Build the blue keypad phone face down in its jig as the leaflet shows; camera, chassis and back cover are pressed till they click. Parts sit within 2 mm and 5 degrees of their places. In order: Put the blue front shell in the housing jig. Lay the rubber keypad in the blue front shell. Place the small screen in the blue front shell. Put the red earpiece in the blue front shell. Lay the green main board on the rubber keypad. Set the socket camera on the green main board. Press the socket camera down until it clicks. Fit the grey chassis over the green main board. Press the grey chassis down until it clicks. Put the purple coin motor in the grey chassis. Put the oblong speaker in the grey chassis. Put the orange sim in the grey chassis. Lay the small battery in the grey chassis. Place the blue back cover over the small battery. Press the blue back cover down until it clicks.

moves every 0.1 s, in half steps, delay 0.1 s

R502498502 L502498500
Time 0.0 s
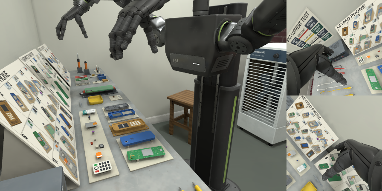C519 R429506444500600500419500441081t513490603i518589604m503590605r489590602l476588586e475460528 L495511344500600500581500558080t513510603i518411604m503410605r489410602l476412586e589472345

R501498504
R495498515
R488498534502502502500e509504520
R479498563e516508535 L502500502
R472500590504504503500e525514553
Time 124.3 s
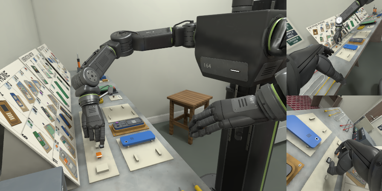C519 R463583372500600500537500407015t514520590i514559591m505536562r492534555l482533550e476515459 L537554335487591540597521485080t513510603i518411604m503410605r489410602l476412586e638510303

R502528502
R502524502
R500516502
R502510502
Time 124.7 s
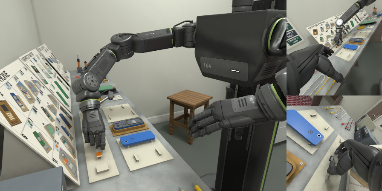C519 R463587372500600501537501407015t514520590i514559591m505536562r492534555l482533550e477518458 L537554335487591540597521485080t513510603i518411604m503410605r489410602l476412586e638510303

R502506500
R502504500
hold
hold
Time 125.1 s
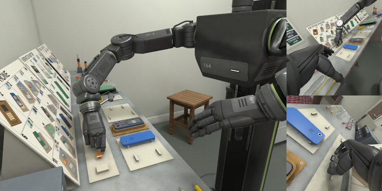C519 R463589372500600501537501407015t514520590i514559591m505536562r492534555l482533550e477519457 L537554335487591540597521485080t513510603i518411604m503410605r489410602l476412586e638510303

hold
Rt501503500i500498500
Rt501505500i500496500
Ri500496500
Ri500496500
Ri501496500
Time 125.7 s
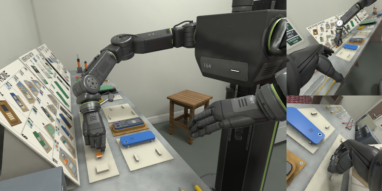C519 R463589372500600501537501407009t515524590i514556591m505536562r492534555l482533550e477519457 L537554335487591540597521485080t513510603i518411604m503410605r489410602l476412586e638510303

Rt500501500i501496500
Rt500502500i501496500
Rt499500500i499500500
Rt500501499i500498499m500500499r500500499
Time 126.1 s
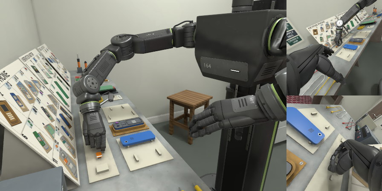C519 R463589372500600501537501407006t515525591i515552592m505536562r492534555l482533550e477519457 L537554335487591540597521485080t513510603i518411604m503410605r489410602l476412586e638510303

Rm500500498r500500498l500500498
Rt500502499i500497499m500500497r500500497
R502494502m500500497
R502488502l501501498e498488498
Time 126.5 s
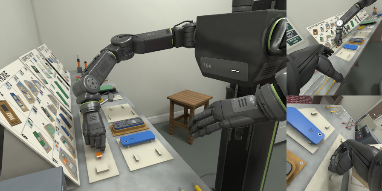C519 R463589372500600501537501407006t514525590i515552591m505536560r492534553l482533548e477519457 L537554335487591540597521485080t513510603i518411604m503410605r489410602l476412586e638510303

R502478502m500500498r500501498
R501470504
R507460518500500498500
R516454533501500496500
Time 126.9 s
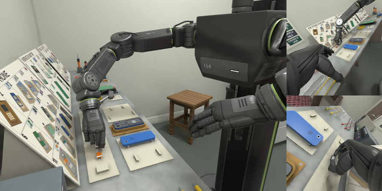C519 R463585372500600500537501407006t514525590i515552591m505536558r492534551l482534546e477517458 L537554335487591540597521485080t513510603i518411604m503410605r489410602l476412586e638510303

R527454556501500494500
R536460573503500492500
R543472589504500491500e503472584
R548486596504502489500
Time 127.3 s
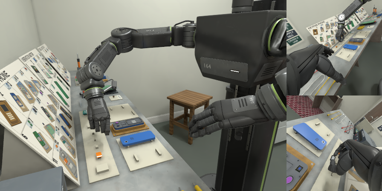C519 R467579380502600501537500407006t514525590i515552591m505536558r492534551l483534546e476512466 L537554335487591540597521485080t513510603i518411604m503410605r489410602l476412586e638510303

R548504594504502489500
R545520587504502489500
R538524572504500491500
R528524558503500492500
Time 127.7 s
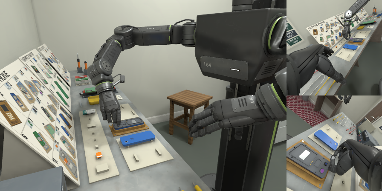C519 R474579395508600503536500407006t514525590i515552591m505536558r492534551l483534546e478510480 L537554335487591540597521485080t513510603i518411604m503410605r489410602l476412586e638509303

R521516540503500494500
R514512527
hold
hold
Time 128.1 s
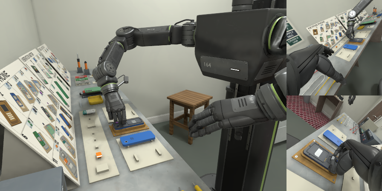C519 R477582401510599504536500407006t514525590i515552591m505536558r492534551l483534546e479511486 L537554335487591540597521485080t513510603i518411604m503410605r489410602l476412586e638509303

hold
hold
R502498502
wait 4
R500502502501500492500
R500504502505502485500
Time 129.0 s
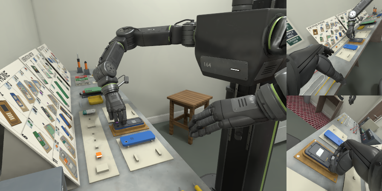C519 R478582402511599505536500407006t514525590i515552591m505536558r492534551l483534546e480511487 L537554335487591540597521485080t513510603i518411604m503410605r489410602l476412586e638509303

hold
R500504502
R502504502
hold
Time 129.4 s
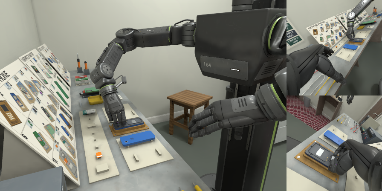C519 R477583402517598506535500406006t514525590i515551591m505536558r492534551l483534546e479513486 L537554335487591540597521485080t513510603i518411604m503410605r489410602l476412586e638509303

R502502502
hold
hold
hold
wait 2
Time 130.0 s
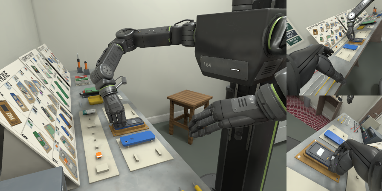C519 R477584402517598507535500406006t514525590i515551591m505536558r492534551l483534546e479513486 L537554335487591540597521485080t513510603i518411604m503410605r489410602l476412586e638509303

hold
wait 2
R502498500504500489500t501503499e496502487
R500500500507500481500
R500500500507500481500
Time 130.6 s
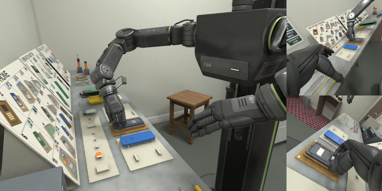C519 R478584402518598507535500406006t514525590i515551591m505536558r492534551l483534546e479513485 L537554335487591540597521485080t513510603i518411604m503410605r489410602l476412586e638509303

hold
hold
hold
hold
